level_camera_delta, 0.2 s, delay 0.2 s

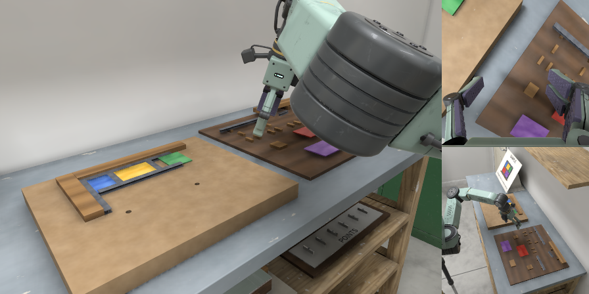R 85 222 676, -27 94 20, 27 -13 95, 102. Base. Camera 313, -1 39 92, 100 3 0

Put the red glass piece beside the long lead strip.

R576501548497534501500 B500500500
